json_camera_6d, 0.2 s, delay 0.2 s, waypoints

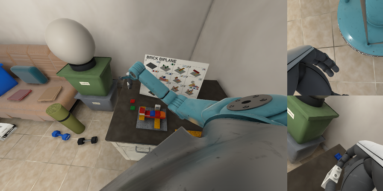R -106 -74 692, -18 67 72, -23 -74 63, 15, tips 18 25 107, 17 67 108, 6 44 64. L -171 866 492, 34 93 15, 44 -2 -90, 52, tips 15 -13 124, 21 -80 125, 4 -80 125. Base. Head -34 49. Camera 1494, 0 -66 -75
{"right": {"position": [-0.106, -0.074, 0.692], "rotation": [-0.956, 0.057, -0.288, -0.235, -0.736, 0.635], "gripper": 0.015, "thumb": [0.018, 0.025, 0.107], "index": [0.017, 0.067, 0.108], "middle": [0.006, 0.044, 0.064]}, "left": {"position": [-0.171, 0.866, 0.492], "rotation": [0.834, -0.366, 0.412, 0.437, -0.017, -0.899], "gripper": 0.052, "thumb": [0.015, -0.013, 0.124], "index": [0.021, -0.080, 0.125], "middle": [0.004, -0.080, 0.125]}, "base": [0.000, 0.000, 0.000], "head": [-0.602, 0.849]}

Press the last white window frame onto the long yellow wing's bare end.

{"right": {"position": [-0.054, -0.021, 0.643], "rotation": [-0.836, 0.269, -0.478, -0.526, -0.641, 0.559], "gripper": 0.000, "thumb": [0.018, 0.036, 0.102], "index": [0.019, 0.055, 0.103], "middle": [0.006, 0.044, 0.064]}, "left": {"position": [-0.171, 0.866, 0.491], "rotation": [0.831, -0.370, 0.415, 0.441, -0.014, -0.897], "gripper": 0.052, "thumb": [0.015, -0.013, 0.124], "index": [0.021, -0.080, 0.125], "middle": [0.004, -0.081, 0.125]}, "base": [0.000, 0.000, 0.000], "head": [-0.594, 0.849]}
